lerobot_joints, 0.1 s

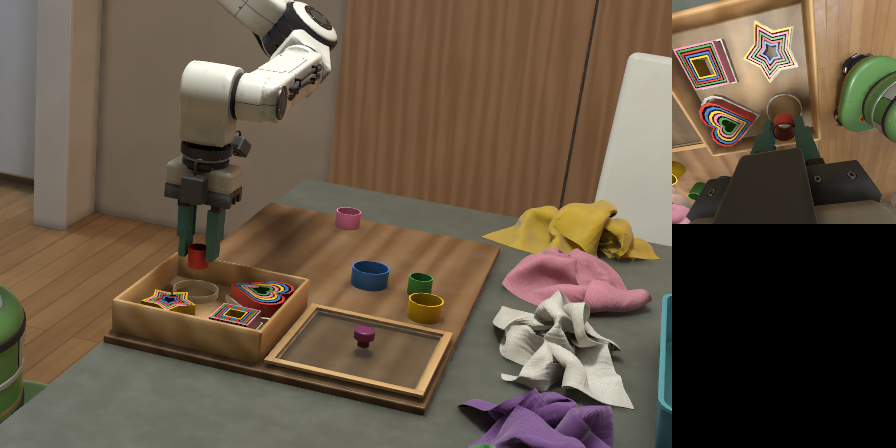R joints -33 57 103 106 -55 -89 3, 643 -193 94, 0 0 -100, -99 -15 0, 29. Torso joints 505. Base. Camera 1384 -1466 643, -37 87 -32, 90 42 11
{"j1.pos": -32.8, "j2.pos": 57.0, "j3.pos": 102.7, "j4.pos": 106.5, "j5.pos": -55.1, "j6.pos": -88.7, "j7.pos": 3.4, "grip.pos": 31, "t1.pos": 504.7, "forward.pos": 0.0, "left.pos": 0.0, "turn_left.pos": 0.0}

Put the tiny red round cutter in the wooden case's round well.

{"j1.pos": -32.9, "j2.pos": 56.9, "j3.pos": 102.9, "j4.pos": 106.3, "j5.pos": -54.9, "j6.pos": -88.4, "j7.pos": 3.5, "grip.pos": 28, "t1.pos": 504.7, "forward.pos": 0.0, "left.pos": 0.0, "turn_left.pos": 0.0}
